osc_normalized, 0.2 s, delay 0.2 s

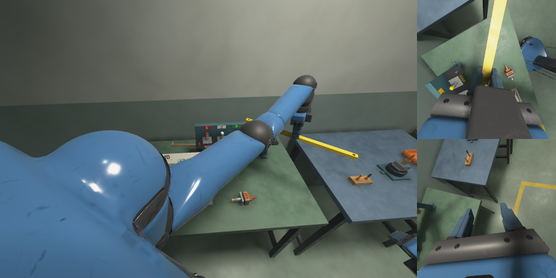R 560 -226 359, 65 -1 -76, -24 -95 -19, 61. L 766 185 388, 5 -20 -98, -97 -23 0, 20. Base. Head 46 42. Camera 89 59 870, 52 53 -67, 72 -70 0

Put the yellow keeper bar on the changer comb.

[0.000, 0.000, 0.000, 0.000, 0.000, 0.000, -0.29, -0.046, 0.189, -0.087, 0.004, 0.019, 0.126, 1.00, 0.000, 0.000, 0.000, 0.000, 0.000]
